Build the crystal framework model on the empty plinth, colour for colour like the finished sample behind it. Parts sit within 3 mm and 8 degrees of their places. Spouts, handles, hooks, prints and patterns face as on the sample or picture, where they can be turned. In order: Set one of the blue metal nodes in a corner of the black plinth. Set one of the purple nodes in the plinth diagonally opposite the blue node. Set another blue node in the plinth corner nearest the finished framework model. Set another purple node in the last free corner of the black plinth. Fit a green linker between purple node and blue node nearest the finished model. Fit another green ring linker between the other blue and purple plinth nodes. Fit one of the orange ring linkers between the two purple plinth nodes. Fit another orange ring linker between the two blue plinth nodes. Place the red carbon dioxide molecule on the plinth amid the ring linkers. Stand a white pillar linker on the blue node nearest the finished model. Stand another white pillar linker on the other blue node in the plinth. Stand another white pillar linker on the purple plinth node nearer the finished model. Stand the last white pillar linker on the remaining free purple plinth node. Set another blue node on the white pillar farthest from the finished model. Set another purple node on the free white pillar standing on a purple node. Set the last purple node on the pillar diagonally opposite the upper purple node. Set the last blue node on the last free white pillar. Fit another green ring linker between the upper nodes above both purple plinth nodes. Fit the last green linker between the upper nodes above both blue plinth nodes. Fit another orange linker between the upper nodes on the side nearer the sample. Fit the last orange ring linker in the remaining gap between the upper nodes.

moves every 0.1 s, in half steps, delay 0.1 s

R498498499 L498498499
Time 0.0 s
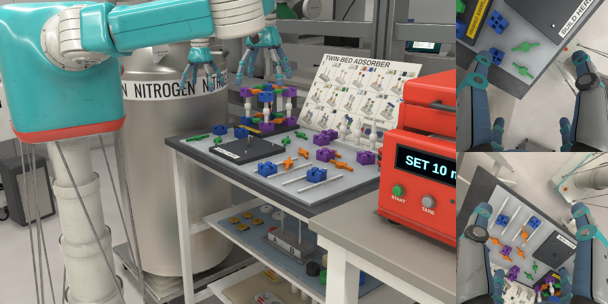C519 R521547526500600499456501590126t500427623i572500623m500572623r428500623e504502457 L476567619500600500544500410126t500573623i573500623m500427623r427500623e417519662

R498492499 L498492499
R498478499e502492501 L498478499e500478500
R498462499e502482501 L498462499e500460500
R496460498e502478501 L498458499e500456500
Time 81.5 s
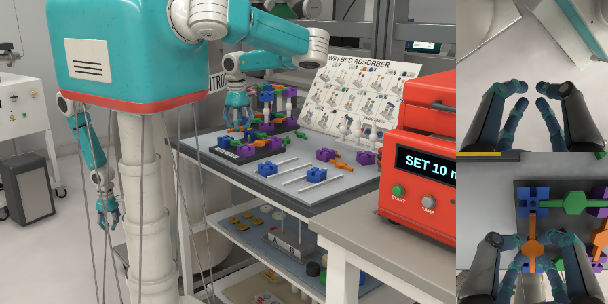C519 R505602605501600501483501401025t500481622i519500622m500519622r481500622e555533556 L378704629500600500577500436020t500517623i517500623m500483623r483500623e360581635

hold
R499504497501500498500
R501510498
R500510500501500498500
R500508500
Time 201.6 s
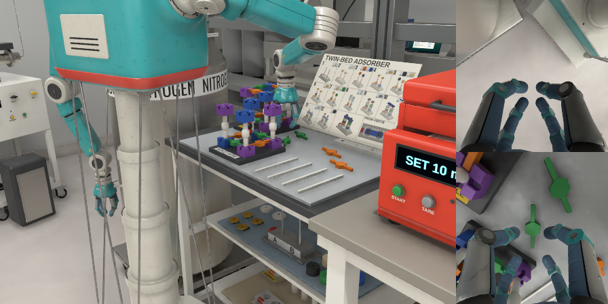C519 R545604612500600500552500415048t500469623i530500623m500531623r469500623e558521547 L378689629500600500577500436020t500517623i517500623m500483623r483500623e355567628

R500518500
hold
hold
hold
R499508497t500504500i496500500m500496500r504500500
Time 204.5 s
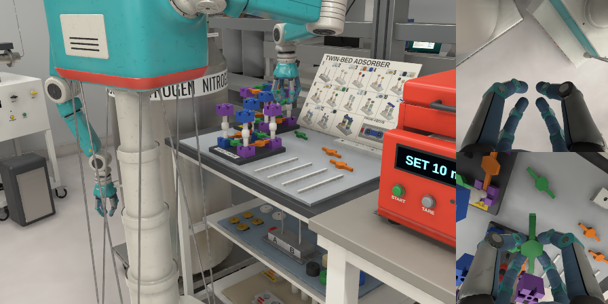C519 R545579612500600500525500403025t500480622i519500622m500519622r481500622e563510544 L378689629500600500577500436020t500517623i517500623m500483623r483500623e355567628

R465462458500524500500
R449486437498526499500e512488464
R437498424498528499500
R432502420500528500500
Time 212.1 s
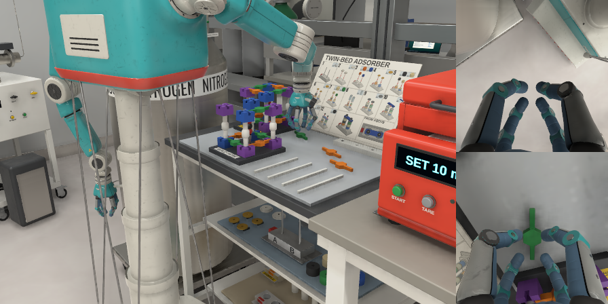C519 R560611628500600499411501546039t500474623i525500623m500526623r474500623e544530563 L378689629500600500577500436020t500517623i517500623m500483623r483500623e355567628

R499520497
R499518497
R500516500
R500512500
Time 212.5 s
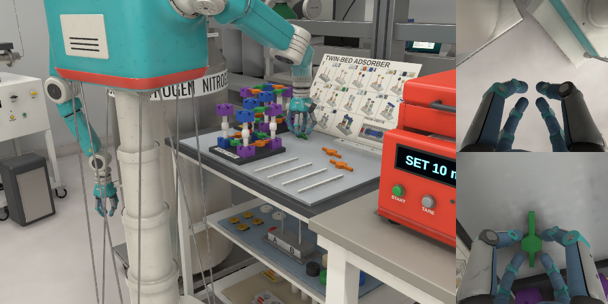C519 R560615627500600499411501546039t500474623i525500623m500526623r474500623e542531564 L378689629500600500577500436020t500517623i517500623m500483623r483500623e355567628

hold
hold
hold
Rt500504500i496500500m500496500r504500500
hold
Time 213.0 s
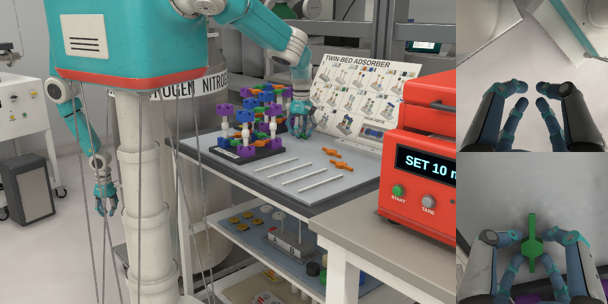C519 R560617628500600499411501546039t500474623i525500623m500526623r474500623e540532566 L378689629500600500577500436020t500517623i517500623m500483623r483500623e355567628

Rt500504500r504500500
Rt500504500i497500500m500496500r503500500
Rt500508497i489500496m500489496r511500496
Rt500519490i473500485m500473485r527500484
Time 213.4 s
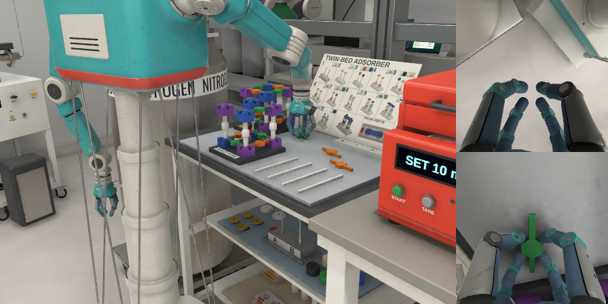C519 R560617628500600499411501546028t500480623i521500623m500521622r479500623e540532566 L378689629500600500577500436020t500517623i517500623m500483623r483500623e355567628

Rt500526483i463500473m500464473r537500472
Rt500523485i467500476m500467477r533500476
R499488497500498500500t500522487i469500479m500469480r531500479
R498470499500496500500t500521487m500470480
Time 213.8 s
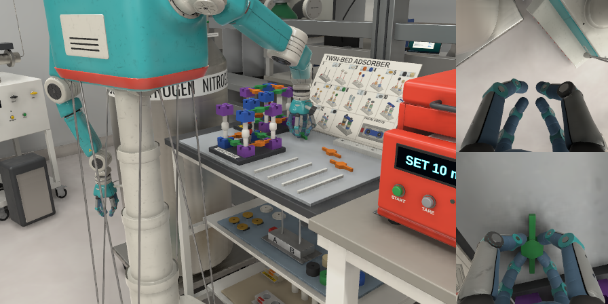C519 R560617628500600499411501546024t500481621i519500622m500519621r481500622e540532566 L378689629500600500577500436020t500517623i517500623m500483623r483500623e355567628

R498448499500488500500t500521488
R494430498500478500500t500520488i470500480r530500480
R490426494500470500500
R486430492500466500500
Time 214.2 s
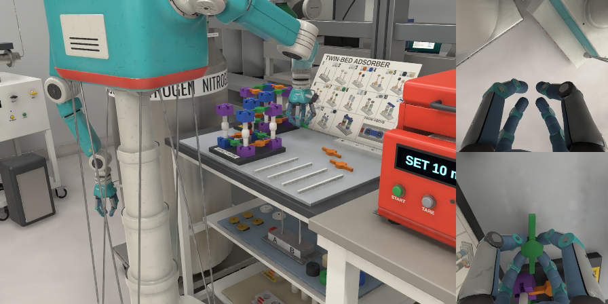C519 R560605627501600499406501535024t500481621i519500622m500519621r481500622e547528561 L378689629500600500577500436020t500517623i517500623m500483623r483500623e355567628

R483436494500464500500
R481442493500464500500
R478448491500464500500
R476452491499464502500
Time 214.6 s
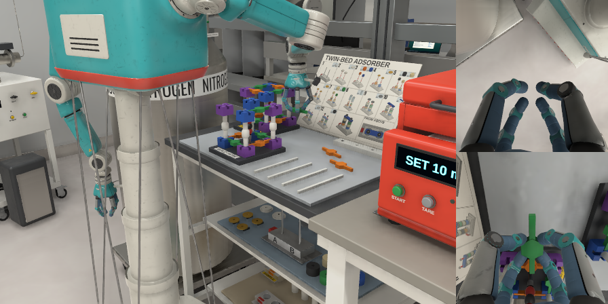C519 R556592626501600500400501509024t500481621i519500622m500519621r481500622e553521556 L378689629500600500577500436020t500517623i517500623m500483623r483500623e355567628

R475456488499466502500
R473460487500466500500
R468464488500464500500
R466466487500464500500
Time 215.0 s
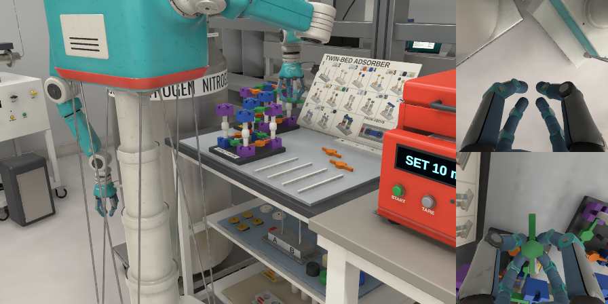C519 R549582623501600500402501479024t500481621i519500622m500519621r481500622e557516553 L378689629500600500577500436020t500517623i517500623m500483623r483500623e355567628

R465470486500466500500
R463472484500466500500
R463474484500466500500
R461478485500464500500
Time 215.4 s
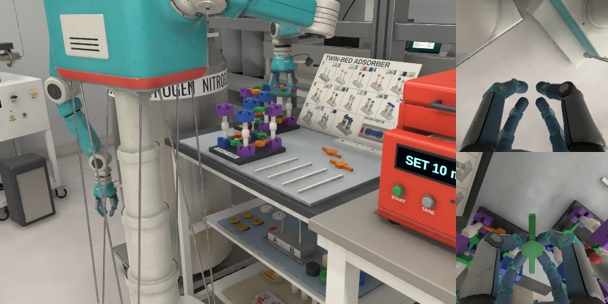C519 R543577620501600500410501457024t500481621i519500622m500519621r481500622e559513551 L378689629500600500577500436020t500517623i517500623m500483623r483500623e355567628

R459482484500464500500
R460484482500466500500
R458484482498466499500
R456486481498466499500
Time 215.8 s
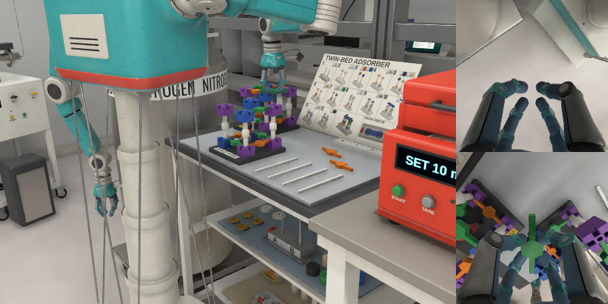C519 R533573616501600500426501433024t500481621i519500622m500519621r481500622e560511550 L378689629500600500577500436020t500517623i517500623m500483623r483500623e355567628

R453488482499464502500
R455488483499464502500
R453486482500466500500
R450484481500466500500
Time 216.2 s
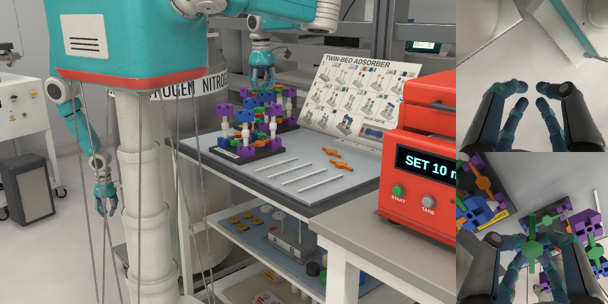C519 R524572613501600500444500417024t500481621i519500622m500519621r481500622e560510551 L378689629500600500577500436020t500517623i517500623m500483623r483500623e355567628

R447484477500464500500
R445486477500464500500
R443492476500468500500
R444502478500470500500
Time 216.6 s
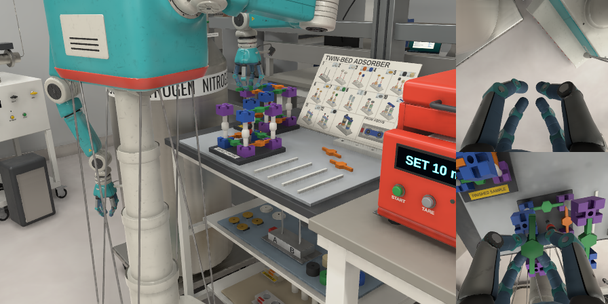C519 R513569608501600500468501405024t500481621i519500622m500519621r481500622e559510553 L378689629500600500577500436020t500517623i517500623m500483623r483500623e355567628

R455516483500474500500
R475528488500482500500
R490526494
R497512497499498502500
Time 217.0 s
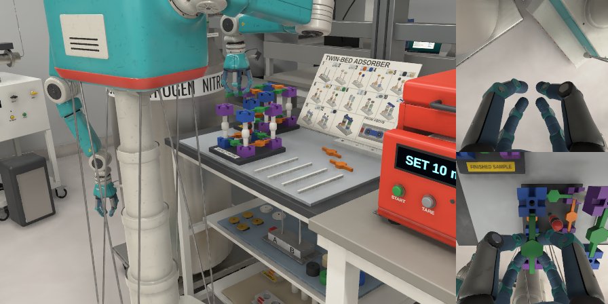C519 R505573605501600500484501401024t500481621i519500622m500519621r481500622e557512556 L378689629500600500577500436020t500517623i517500623m500483623r483500623e355567628

hold
R500498500500500500500
R500498500
R500502500501500498500
R502510501505500498500
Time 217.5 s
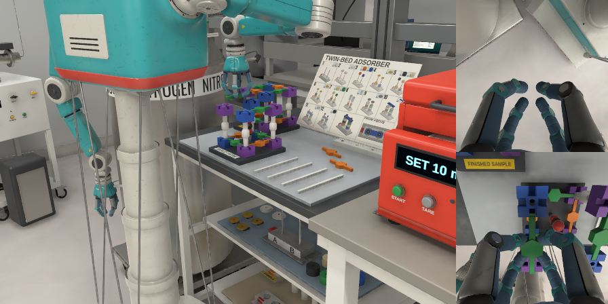C519 R505574605501600500484500401024t500481621i519500622m500519621r481500622e557514556 L378689629500600500577500436020t500517623i517500623m500483623r483500623e355567628

R500514500
R501512498
R501510498
R500508500i469500479
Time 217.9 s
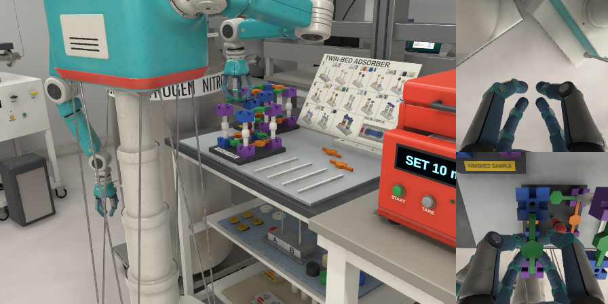C519 R505577605502600502484503401024t500481621i519500622m500519621r481500622e557515555 L378689629500600500577500436020t500517623i517500623m500483623r483500623e355567628

R498506499
hold
hold
hold
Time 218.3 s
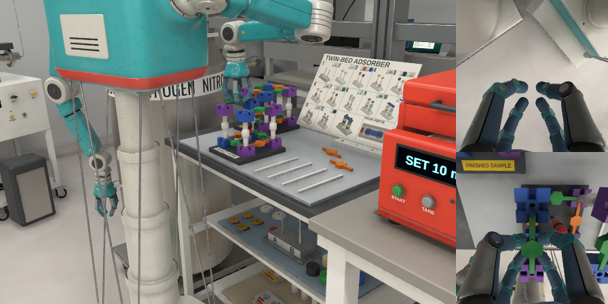C519 R505579605502600502484503401024t500481621i519500622m500519621r481500622e556516555 L378689629500600500577500436020t500517623i517500623m500483623r483500623e355567628

R498502499
R498506499
R499510497
R499512497
R499512497
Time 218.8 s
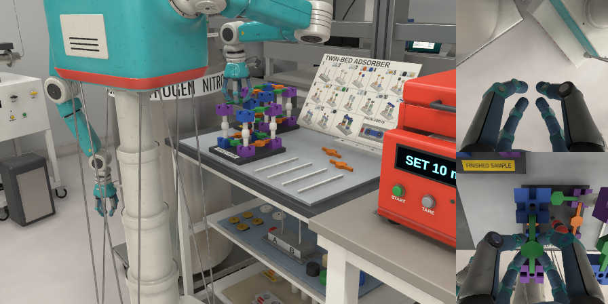C519 R505579605502600503484503401024t500481621i519500621m500519621r481500622e556516555 L378689629500600500577500436020t500517623i517500623m500483623r483500623e355567628

Rt500521488i469499478m500469479r532499479
Ri468499477m500468477r533499477
R500498500500500500500t500522487m500467477
hold
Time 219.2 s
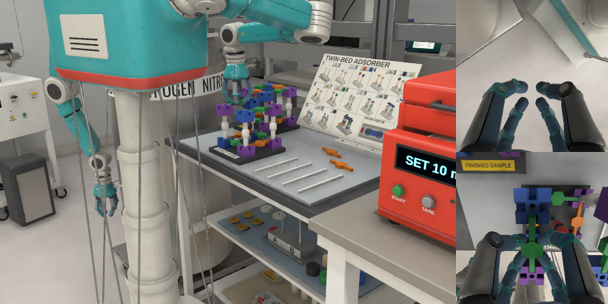C519 R505580605502600503484503401024t500482621i518500621m500519621r481500622e556517555 L378689629500600500577500436020t500517623i517500623m500483623r483500623e355567628

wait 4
R499500497
R501504498
R501508498500500500500
R501512498
